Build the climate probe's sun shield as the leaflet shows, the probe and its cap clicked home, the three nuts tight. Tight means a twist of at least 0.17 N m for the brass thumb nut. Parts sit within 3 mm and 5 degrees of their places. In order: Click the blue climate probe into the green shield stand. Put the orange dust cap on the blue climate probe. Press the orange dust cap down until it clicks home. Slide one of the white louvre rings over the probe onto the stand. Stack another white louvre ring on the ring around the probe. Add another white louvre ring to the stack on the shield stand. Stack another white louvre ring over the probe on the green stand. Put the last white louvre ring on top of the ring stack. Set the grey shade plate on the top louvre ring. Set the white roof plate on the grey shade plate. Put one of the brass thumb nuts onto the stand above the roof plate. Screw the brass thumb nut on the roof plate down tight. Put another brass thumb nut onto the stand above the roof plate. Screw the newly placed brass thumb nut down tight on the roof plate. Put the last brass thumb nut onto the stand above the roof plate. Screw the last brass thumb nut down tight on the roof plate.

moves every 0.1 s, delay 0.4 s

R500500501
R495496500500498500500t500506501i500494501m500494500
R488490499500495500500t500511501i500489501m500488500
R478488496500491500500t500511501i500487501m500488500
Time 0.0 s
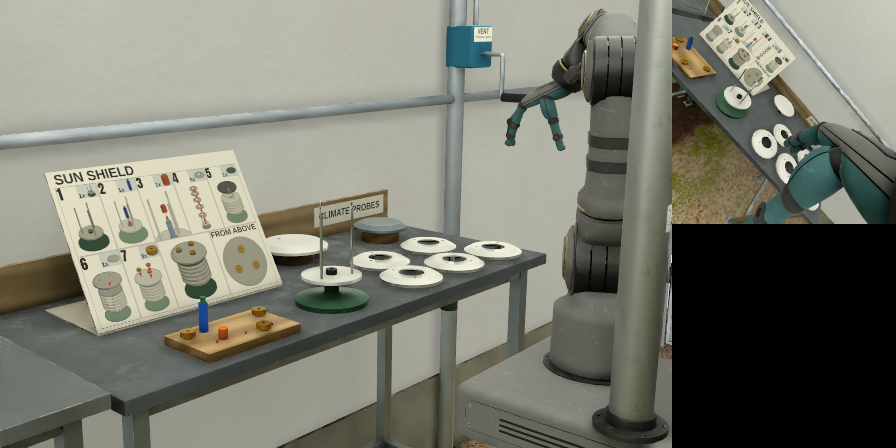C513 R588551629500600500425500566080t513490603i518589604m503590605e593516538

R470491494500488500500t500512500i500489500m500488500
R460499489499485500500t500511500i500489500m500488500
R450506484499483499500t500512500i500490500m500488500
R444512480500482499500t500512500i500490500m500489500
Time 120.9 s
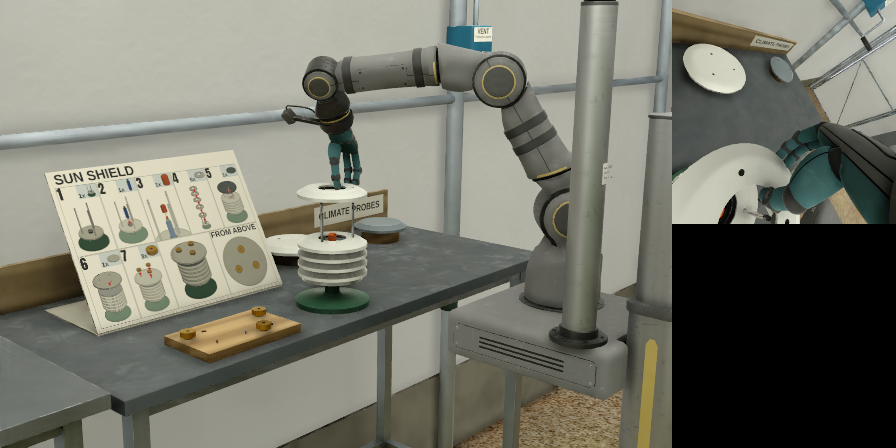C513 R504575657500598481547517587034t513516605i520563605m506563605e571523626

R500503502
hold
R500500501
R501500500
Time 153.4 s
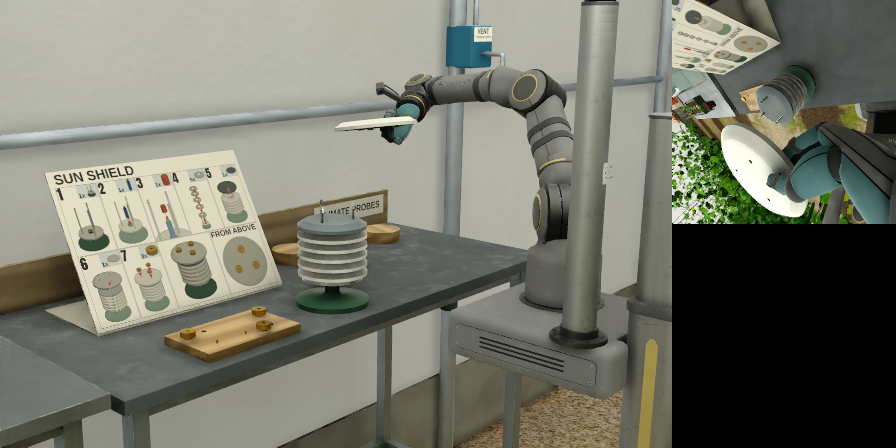C513 R522548675472470409491595471000t513532604i519544604m505543604e592535668

R487524492500493500500
R495515497
hold
R501501501
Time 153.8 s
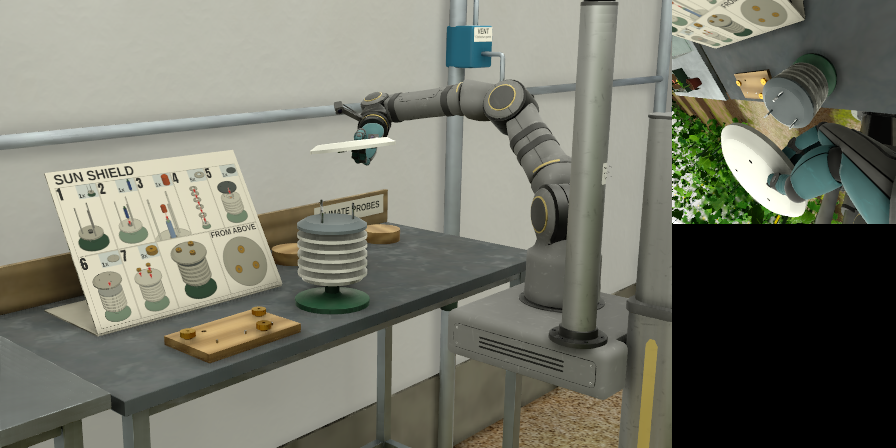C513 R508560663490469405497595469000t513532604i519545604m505543604e581542671

hold
hold
hold
hold
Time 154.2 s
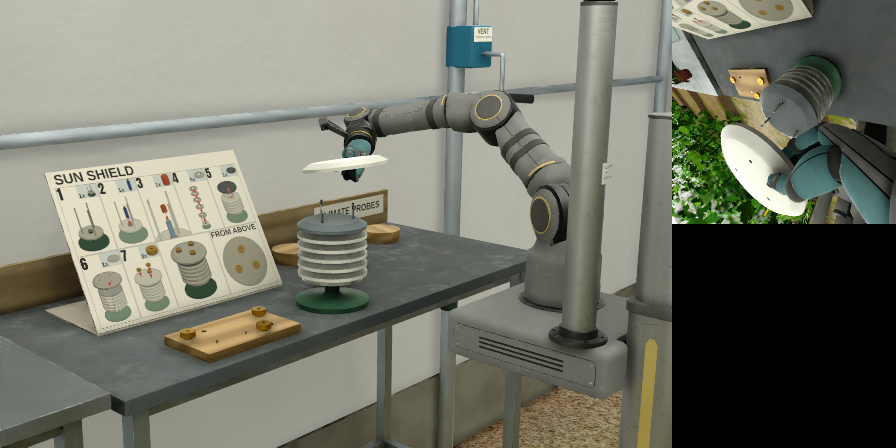C513 R507564662493469405498595469000t513532604i520545605m505543604e579545671

R496505500502499503500
R491511500504498505500
R486518501506497507500
R484520501506497508500
R486519501505497507500
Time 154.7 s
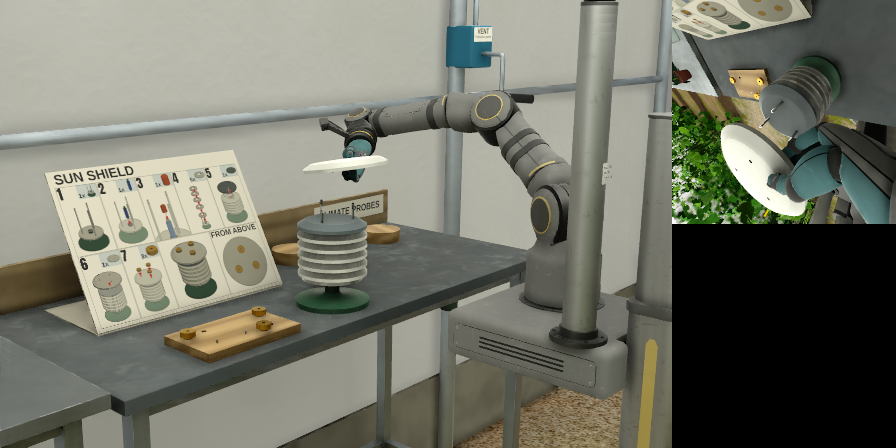C513 R507564662493469405498595469000t513532604i520545605m505543604e578545671

R490516501504498505500
R495514501
R498513500501500501500
R500510500
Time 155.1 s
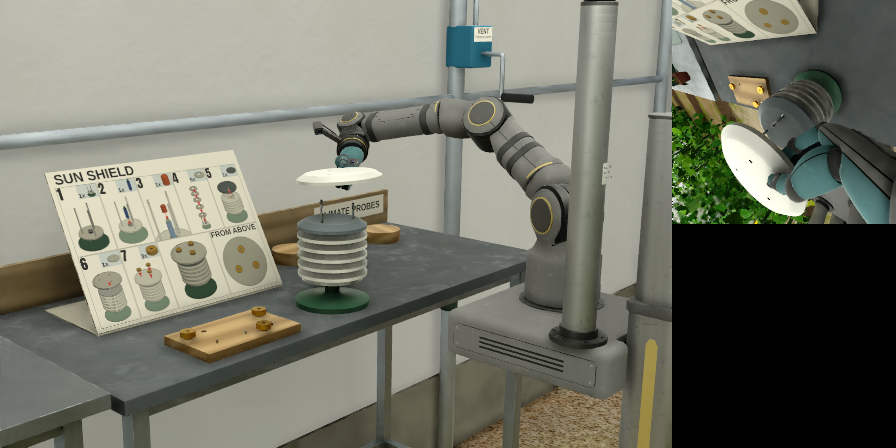C513 R502570662499476403490597476000t513532604i520545605m505543604e573550672

R501508500
R501506500
R500505500
hold
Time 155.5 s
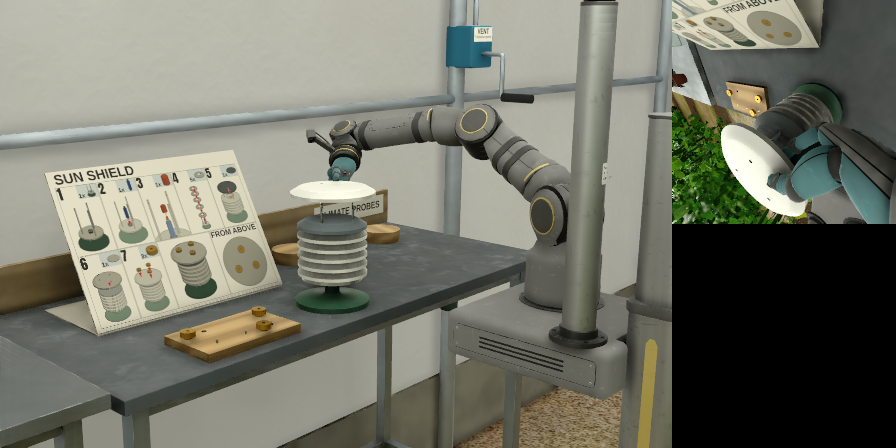C513 R500576662501478402488597478000t513532604i520545605m505543604e572552672

hold
R501500500
hold
R501501500
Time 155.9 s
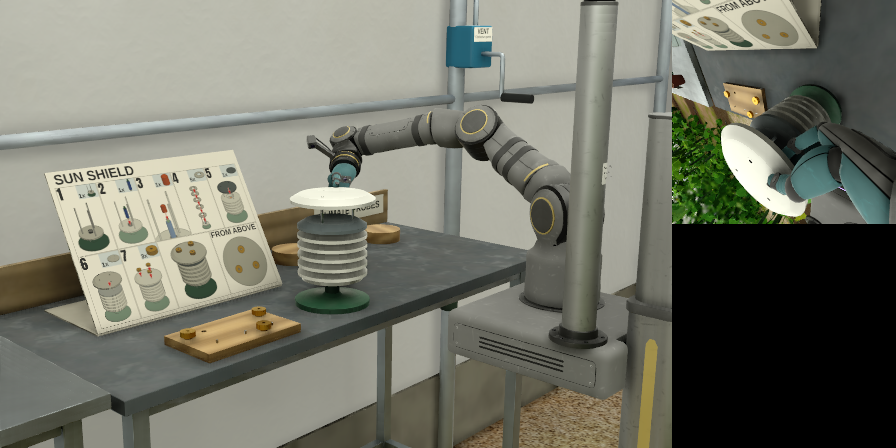C513 R500578662501478402488597478000t513532604i520545605m505543604e572552673

R501501501
Ri499497499m499495498
R500501500
hold
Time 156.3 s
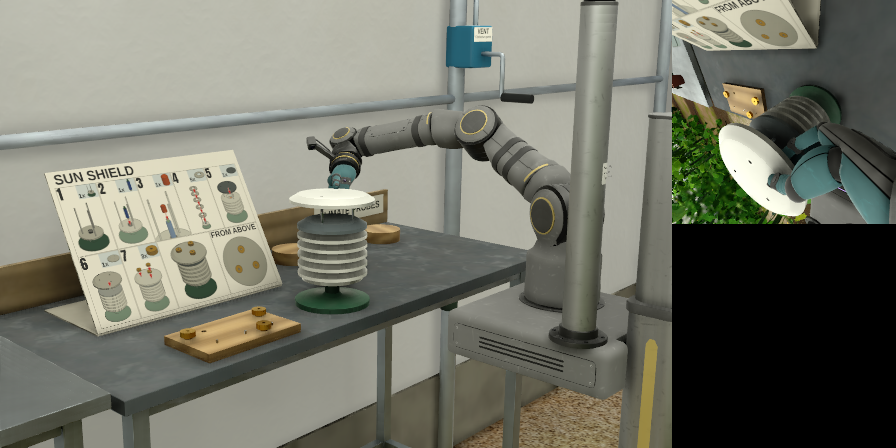C513 R500579662501478402488597478000t513532604i520545605m505543604e572552673

hold
hold
R500498499502500500500
R500497500503500499500
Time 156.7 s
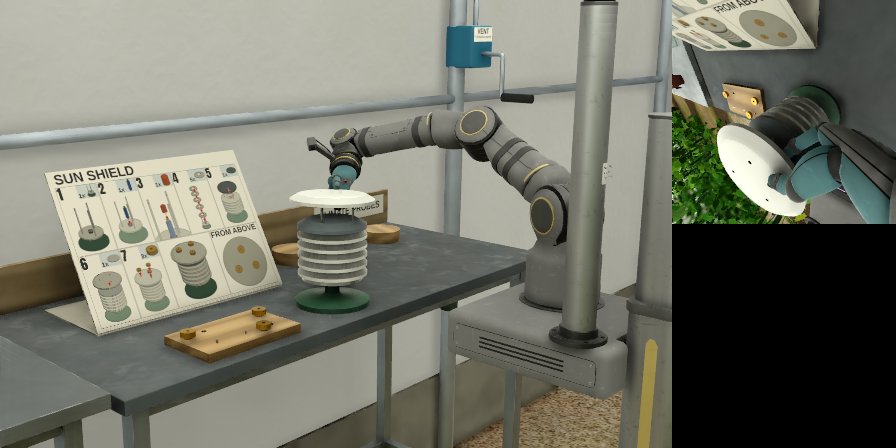C513 R500579663501478402488597478000t512532604i519545605m504543604e572552673

R500496499504499498500
R500496500504499498500
R500495500504499498500
R500495500503499499500
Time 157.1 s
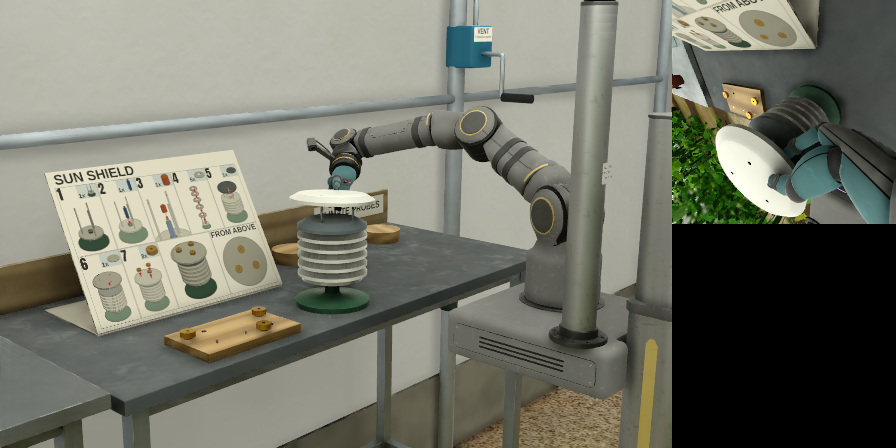C513 R500579663501480402488597480000t512532604i519545605m504543604e572552672

R500493500502500499500
R500493500501500500500
hold
R500497500
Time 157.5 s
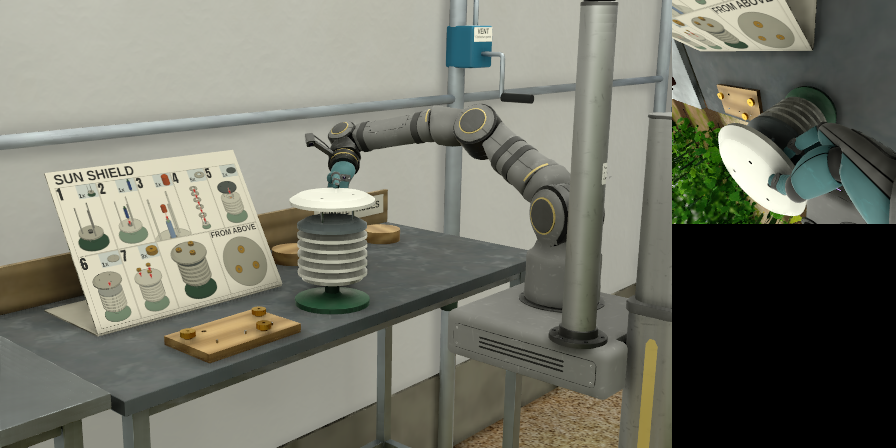C513 R500578662502485401491598485000t512532604i519545605m504543605e571551671

hold
hold
hold
R501501501498500501500
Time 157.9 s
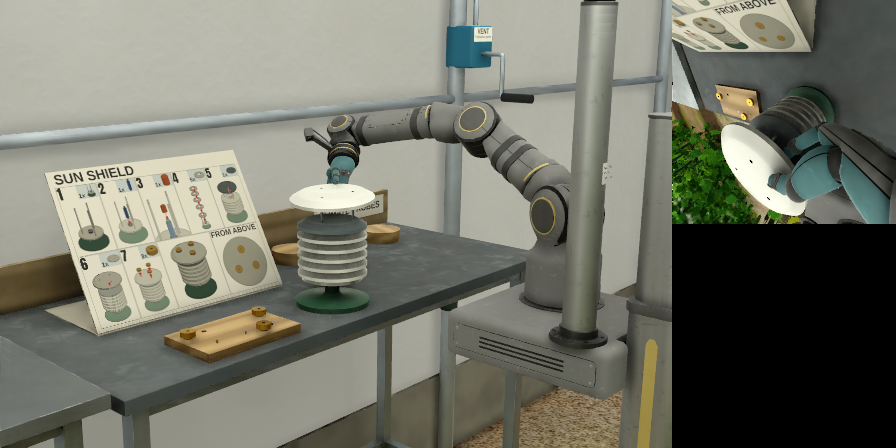C513 R500576662502486401491599486000t512532604i519545605m504543605e570550671

R501503501496500502500
R501504501494500502500
R500504500494500502500
R500503500
R500503500498500501500
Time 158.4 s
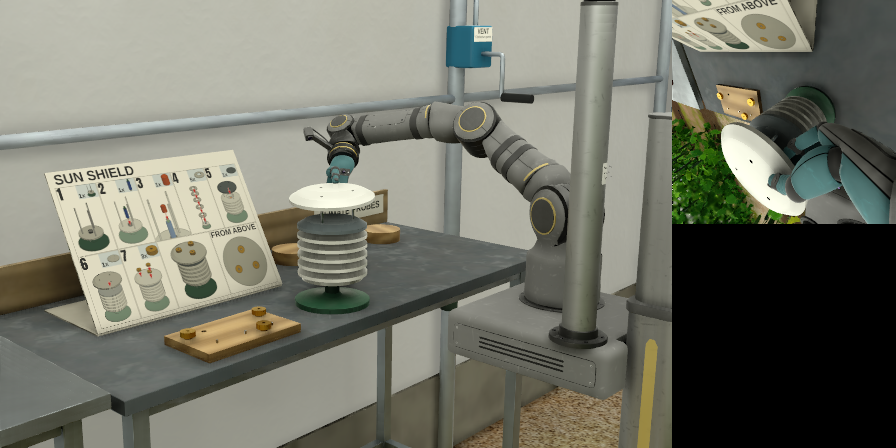C513 R500576662502485401490598484000t512532604i519545605m504543605e571551671

R501503500i499496498
R501503500
R500502500
R500501500
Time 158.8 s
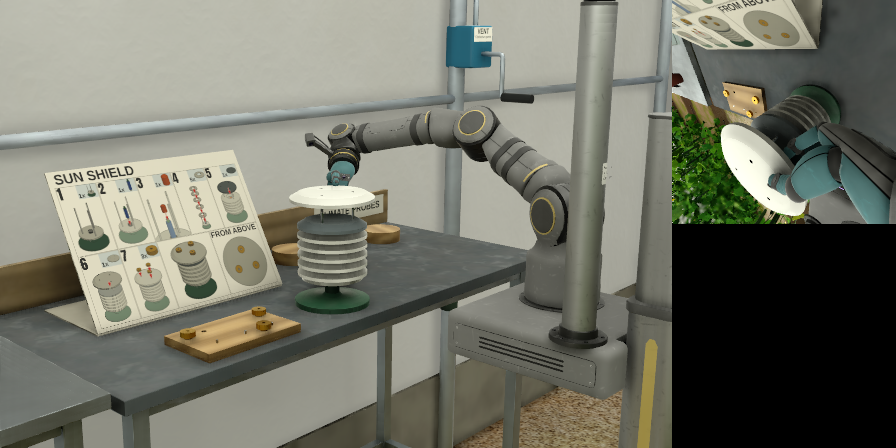C513 R500577662502479402488597479000t512532604i519545605m504543605e571553672

hold
R502500500
R501501501
R500501501
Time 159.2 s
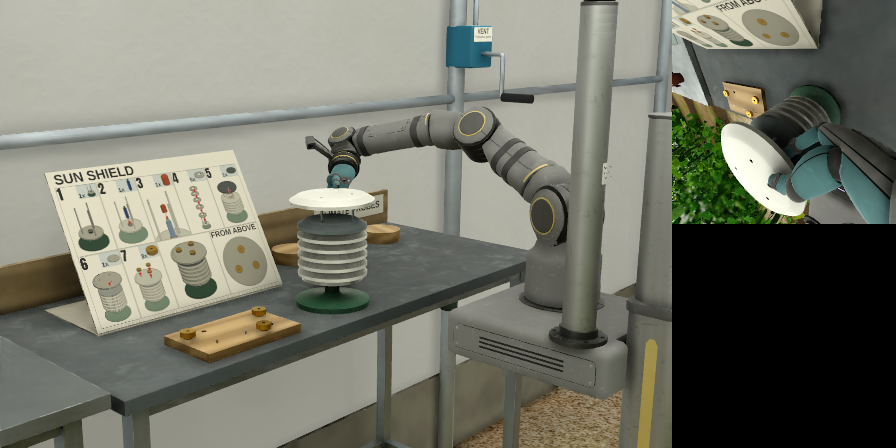C513 R500578662502478402488597478000t512533604i519545604m504543605e571553672

hold
R500500500
hold
hold
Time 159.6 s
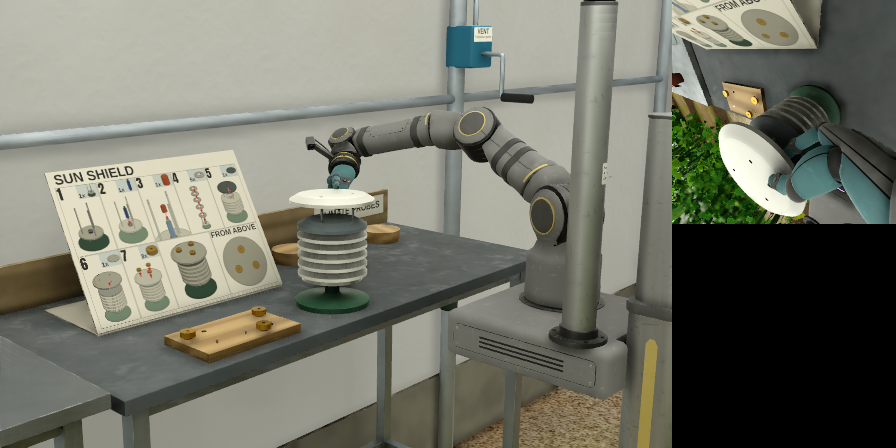C513 R500579663502478402488597478000t512533604i519545604m504543604e571553673

hold
R501504499500500501500t499507498i500498500m500497499
R501508499501500502500t500501500i500499500m500499500
R501509500t500499500i500501500m500501500
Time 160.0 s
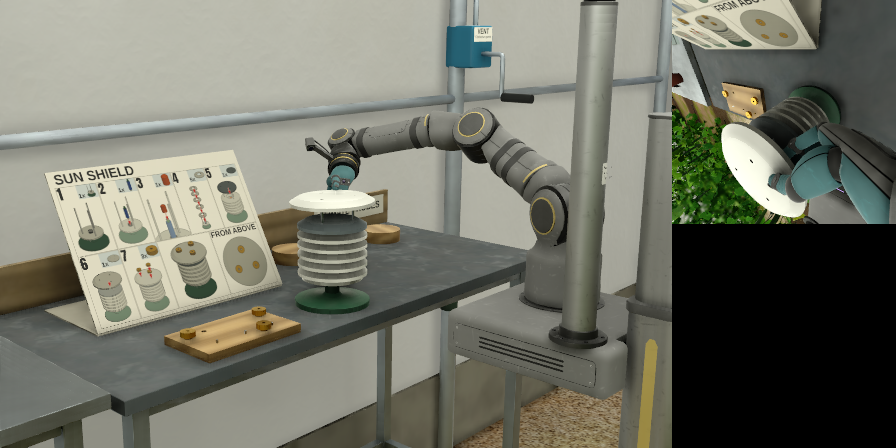C513 R500579663502478402488597478000t512533604i519545604m504543605e571553673

R500507500502500501500t500499500i500502500m500502500
R500503501504500499500t499499499i500503500m500503500
R500501502506500497500t499498499i500503500m500504500
R501499503508500495500t500491500i500509500m500513500
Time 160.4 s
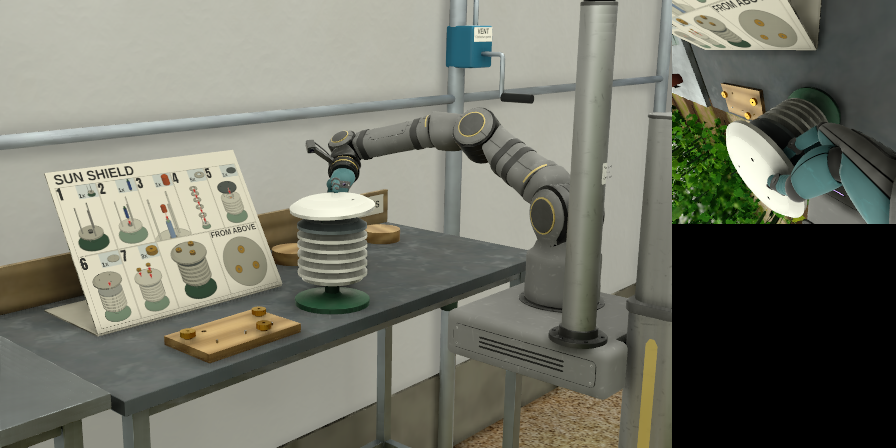C513 R500582662503479402486597479002t513530604i519546605m504543605e571553673

R501499502509501494500t500486501i500514501m500516501
R500498502509501494500t501489501m501513501
R500498503509501494500i501507500
R500499503509500495500m501506500
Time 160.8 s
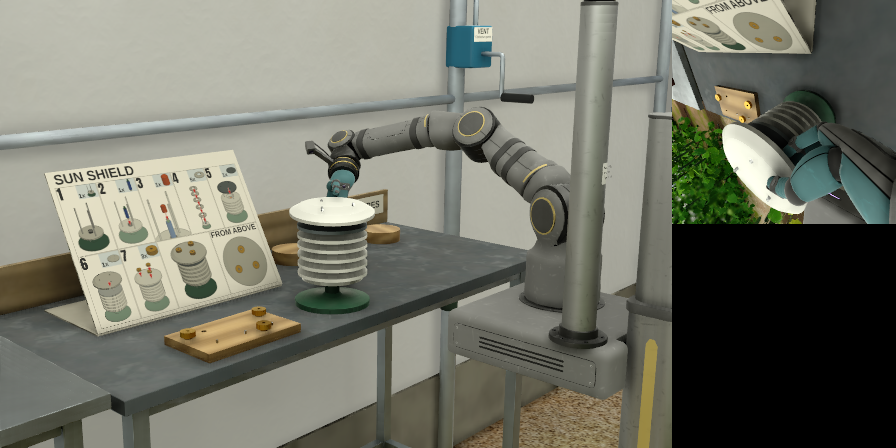C513 R500583663502486401489598485009t512528604i519550605m504549605e570552672

R500499503510501495500
R501500503511501496500m500502500
R501502503513500498500m500499500
R501503504514500499500
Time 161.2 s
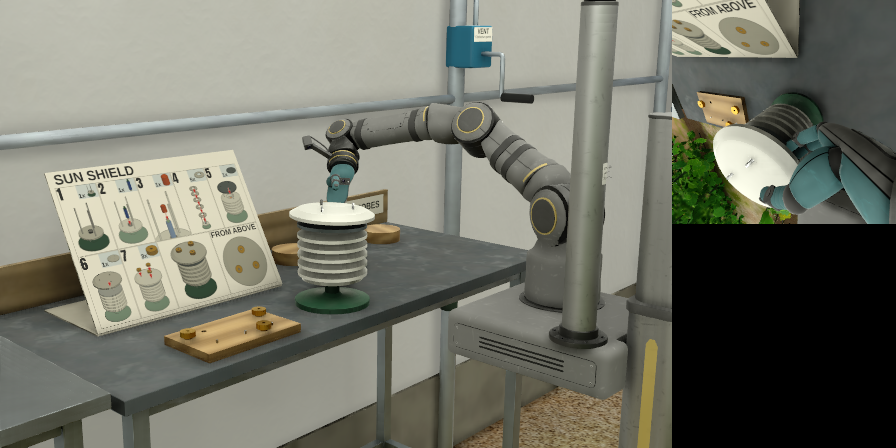C513 R500583664500497400497600497032t513517604i520562605m505562605e569550670

R501503506514500500500e503490496
R502502511510500500500
R502500515506500500500
R501497517
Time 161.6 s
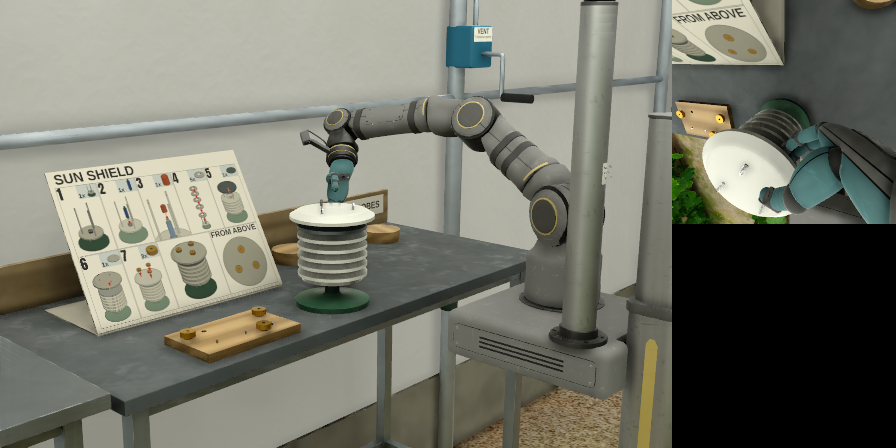C513 R500584665500513401500599513033t513517605i520563605m505563605e569546667

R501494517
R501494512
hold
hold
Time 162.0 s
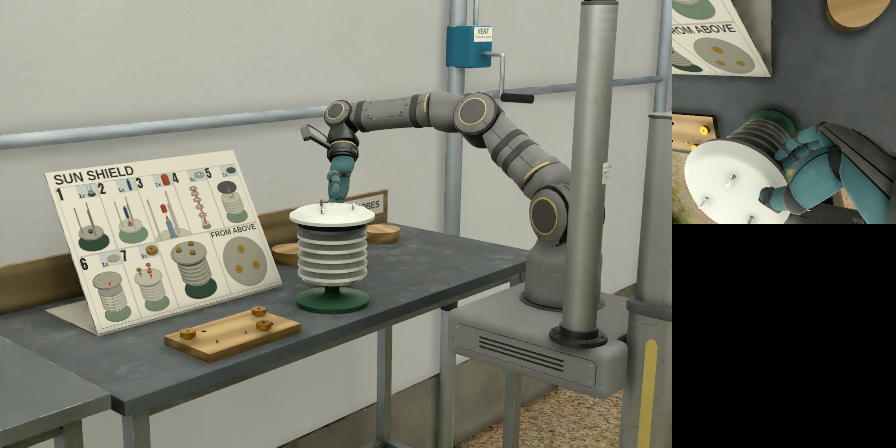C513 R500584670500522403500597522033t513517605i520562605m505562605e569546667

hold
R501492503
R501484506
R501479508
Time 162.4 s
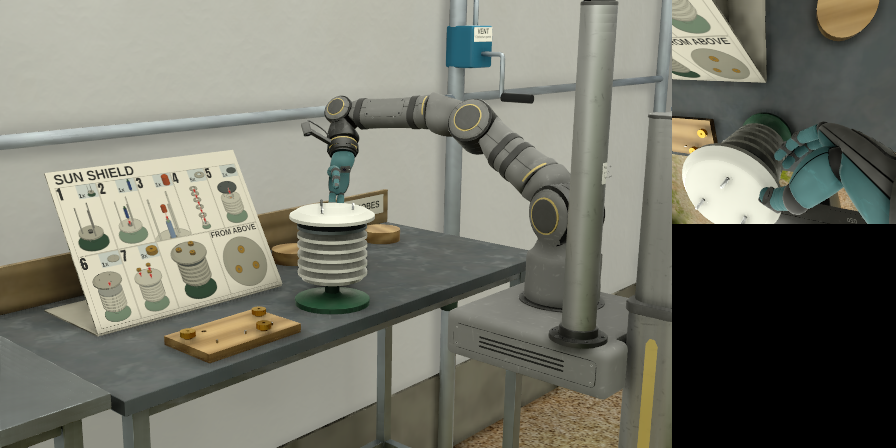C513 R500583673500522402500598522033t513517605i520562605m505562605e568548668

R501481508
R501487505
hold
hold
hold
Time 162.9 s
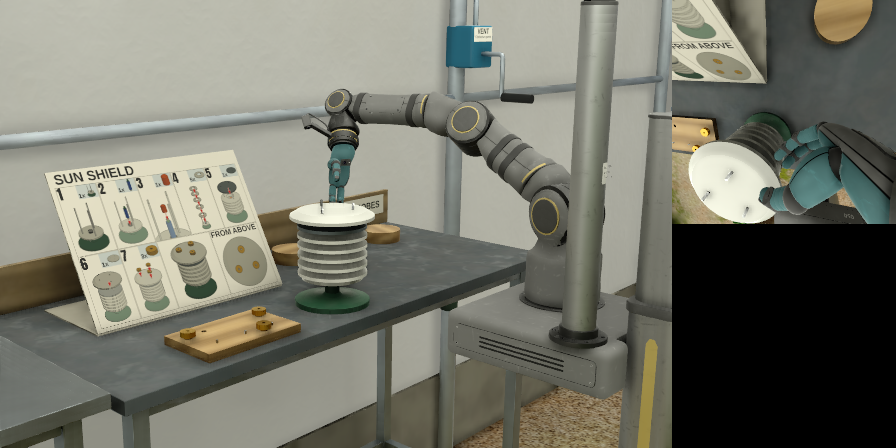C513 R501578675500522403500597522033t513517605i520562605m505562605e565551667

hold
Rt500497501i499504501m500497498
Rt500489501i498513501m499486490
Rt500480500i496521500m499475473
Rt500477498i495521498m500479465
Ri494514497m501490470
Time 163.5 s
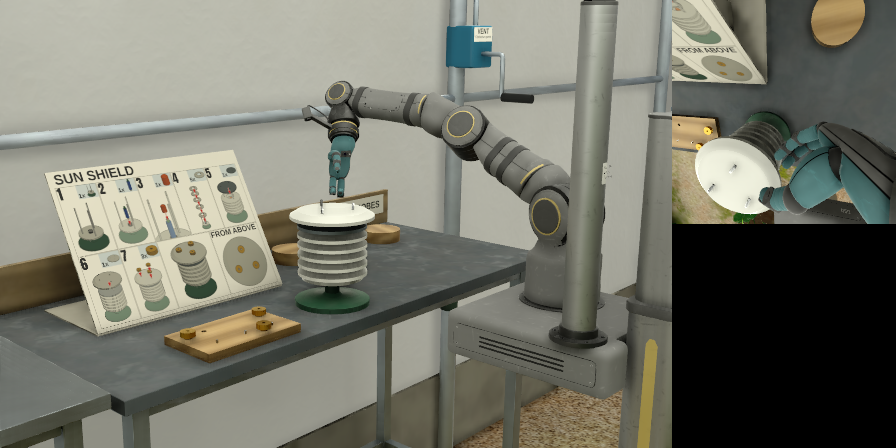C513 R501575675500522402500598522034t513516605i520563606m505562605e564551667

Rt500491498i496506498m501498487
Rm500499495
Rm500500497
Rt500506501i500498501
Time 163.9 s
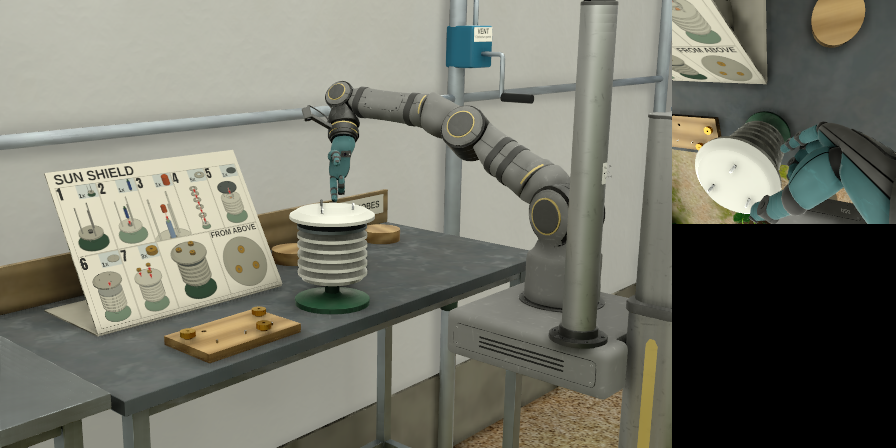C513 R501575675500522402500598522053t513495605i516586605m505537573e564551667

R500495499503500500500t500510499i500492501
R499490497507500500500t500513494i500489497
R497485494512499500500t500513488i500489492
R496482491515499500500t500510488i500489487
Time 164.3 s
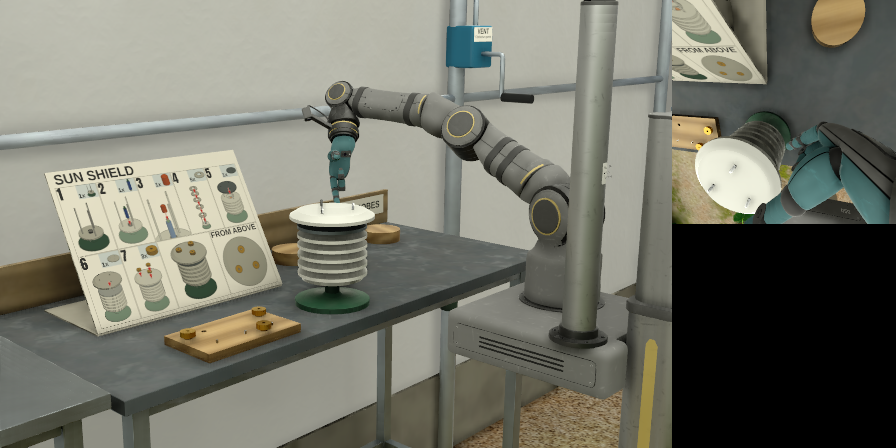C513 R501575675500522402500598522056t513493604i513588604m505537563e564551667

R493480485517498500500t500510492i500490490
R491480479519499500500t500504496i501491494
R488481472521498500500i500497498
R486482468522498501500t500502499
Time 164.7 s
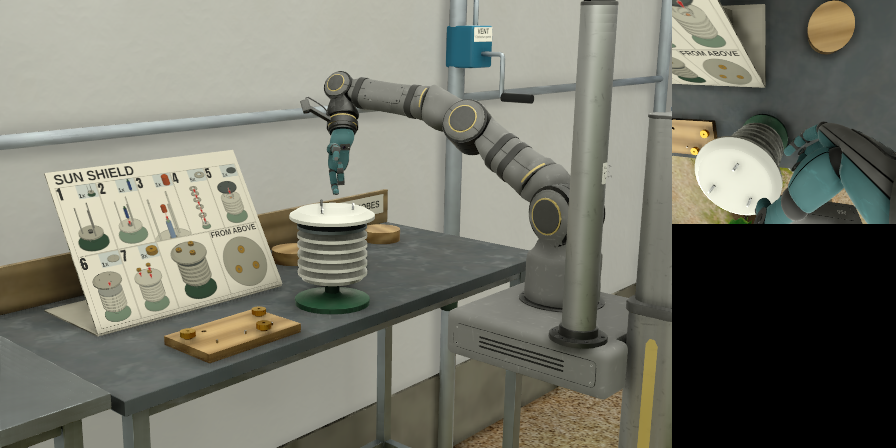C513 R500571674501534406500594534034t513508594i513573597m505537563e565546664

R484484463522497501500t500503500i500498500m500500499
R482486459522497501500t500501500
R480490453522496501500t500501500
R478494449521496502500t501505499i501495498m500500498
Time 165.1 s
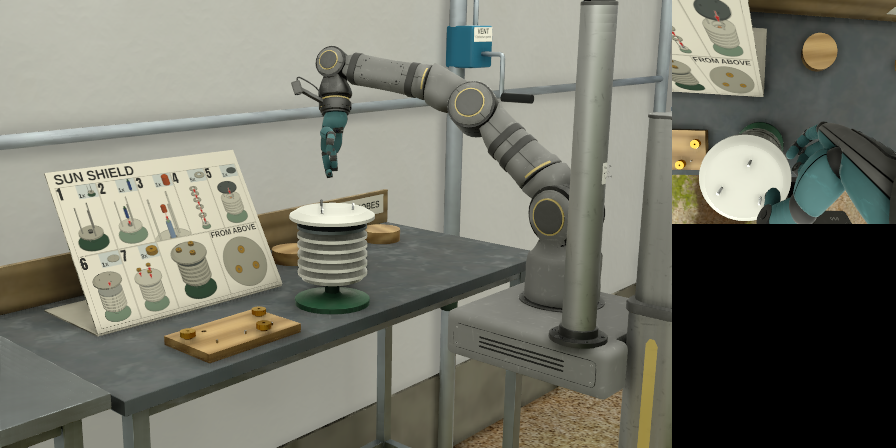C513 R496565665503557418499582557026t513513590i513566591m505537563e566537654

R477499444521495502500t500499500i500499500m500500501
R476504441520495502500t500503500i500496500m500500499
R477511440519493502500t500499500i499502501m500500501
R478517442517493503500
